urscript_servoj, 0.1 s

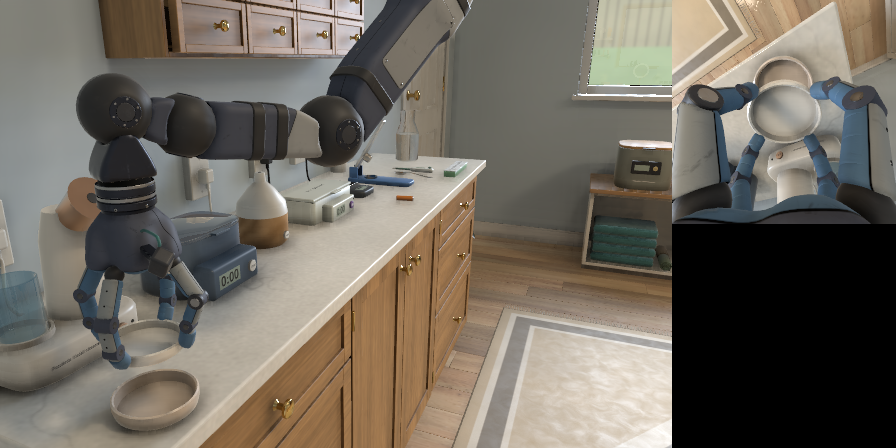R joints -61 39 68 -1 -107 46, 241 442 94, 0 0 -100, 96 28 0, 82, tips 0 -49 146, 49 0 146, 0 49 146, -49 0 146. Torso joints 416. Base. Camera -189 844 389, 40 -87 -29, -91 -42 -1
servoj([-1.0711, 0.6765, 1.1891, -0.0133, -1.8679, 0.8014])
rq_move(116)
set_thumb([0.000, -0.049, 0.146])
set_index([0.049, 0.000, 0.146])
set_middle([0.000, 0.049, 0.146])
set_ring([-0.049, 0.000, 0.146])
set_torso([0.416])
set_base([0.000, 0.000, 0.0000])

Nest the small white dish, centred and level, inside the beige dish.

servoj([-1.0828, 0.6618, 1.1378, -0.0164, -1.8020, 0.8033])
rq_move(141)
set_thumb([0.000, -0.040, 0.145])
set_index([0.036, 0.000, 0.145])
set_middle([0.000, 0.036, 0.145])
set_ring([-0.035, 0.000, 0.145])
